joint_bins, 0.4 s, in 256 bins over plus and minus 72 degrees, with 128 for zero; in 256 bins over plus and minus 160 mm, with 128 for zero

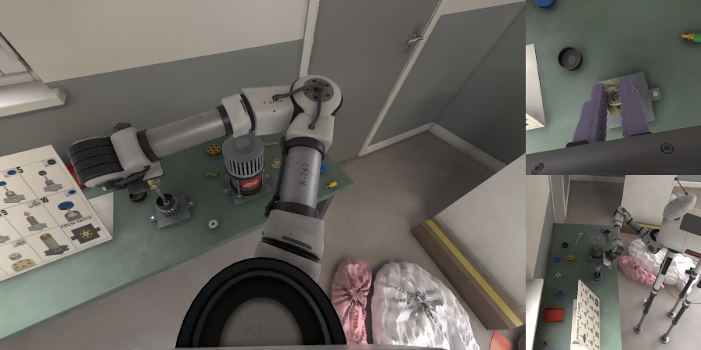R joints 22 105 -81 135 -108 86 93, 578 298 187, 53 23 -82, 40 -91 0, 14. Torso joints 610. Base. Camera 246 -1 596, 63 -1 -78, -2 -100 0

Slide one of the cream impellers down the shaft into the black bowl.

128 127 126 129 126 127 129 0 128 128 128 128
